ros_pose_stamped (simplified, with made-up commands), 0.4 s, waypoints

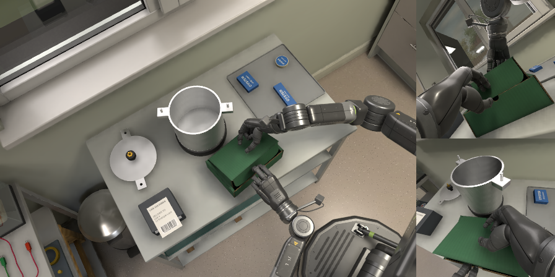R 629 -22 132, 6 69 -72, 91 -34 -24, 13, tips 14 26 124, 15 66 126, 7 43 74, -10 40 66, -22 39 60. L 539 22 100, 76 -28 -59, -57 16 -81, 23, tips 15 -27 124, 24 -65 125, 6 -65 125, -10 -40 66, -22 -39 60. Base. Camera 367 349 1294, 30 -26 -92, -81 -58 -10
right_pose: {position: {x: 0.6291, y: -0.0220, z: 0.1322}, orientation: {x: -0.786, y: -0.495, z: -0.226, w: 0.294}}
right_gripper: {position: 0.0135}
right_thumb: {thumb_x: 0.0139, thumb_y: 0.0262, thumb_z: 0.1244}
right_index: {index_x: 0.0151, index_y: 0.0663, index_z: 0.1258}
right_middle: {middle_x: 0.0065, middle_y: 0.0430, middle_z: 0.0738}
right_ring: {ring_x: -0.0103, ring_y: 0.0401, ring_z: 0.0658}
right_little: {little_x: -0.0217, little_y: 0.0387, little_z: 0.0599}
left_pose: {position: {x: 0.5385, y: 0.0221, z: 0.0999}, orientation: {x: -0.529, y: 0.718, z: -0.377, w: 0.249}}
left_gripper: {position: 0.0232}
left_thumb: {thumb_x: 0.0146, thumb_y: -0.0269, thumb_z: 0.1239}
left_index: {index_x: 0.0240, index_y: -0.0653, index_z: 0.1248}
left_middle: {middle_x: 0.0059, middle_y: -0.0648, middle_z: 0.1247}
left_ring: {ring_x: -0.0102, ring_y: -0.0401, ring_z: 0.0660}
left_little: {little_x: -0.0218, little_y: -0.0386, little_z: 0.0599}
base: {forward: 0.0000, left: 0.0000, turn_left: 0.000}

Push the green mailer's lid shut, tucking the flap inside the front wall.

right_pose: {position: {x: 0.6267, y: -0.0222, z: 0.1133}, orientation: {x: -0.779, y: -0.513, z: -0.256, w: 0.256}}
right_gripper: {position: 0.0129}
right_thumb: {thumb_x: 0.0129, thumb_y: 0.0271, thumb_z: 0.1244}
right_index: {index_x: 0.0149, index_y: 0.0660, index_z: 0.1258}
right_middle: {middle_x: 0.0065, middle_y: 0.0427, middle_z: 0.0733}
right_ring: {ring_x: -0.0104, ring_y: 0.0403, ring_z: 0.0654}
right_little: {little_x: -0.0215, little_y: 0.0386, little_z: 0.0600}
left_pose: {position: {x: 0.5331, y: 0.0257, z: 0.0793}, orientation: {x: -0.526, y: 0.714, z: -0.386, w: 0.253}}
left_gripper: {position: 0.0259}
left_index: {index_x: 0.0229, index_y: -0.0674, index_z: 0.1253}
left_middle: {middle_x: 0.0060, middle_y: -0.0693, middle_z: 0.1258}
left_ring: {ring_x: -0.0103, ring_y: -0.0401, ring_z: 0.0655}
left_little: {little_x: -0.0216, little_y: -0.0386, little_z: 0.0599}
base: {forward: 0.0001, left: -0.0001, turn_left: 0.000}
